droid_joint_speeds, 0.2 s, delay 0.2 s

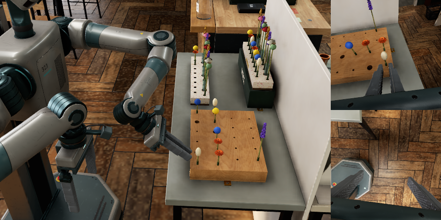R joints 105 83 -84 133 -74 104 -127, 378 -424 187, 0 0 -100, 0 -100 0, 128. L joints 91 -6 -102 100 45 -97 113, 631 -146 92, 74 7 -67, 9 -100 0, 17. Torso joints 584. Base. Camera 715 -1048 926, -14 80 -58, 99 16 -1

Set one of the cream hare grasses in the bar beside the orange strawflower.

[0.01, 0.00, 0.01, 0.00, 0.02, 0.02, 0.00, 0.00, -0.02, 0.00, -0.08, -0.13, -0.03, 0.14, -0.04, 0.87, -0.007, 0.000, 0.000, 0.00]
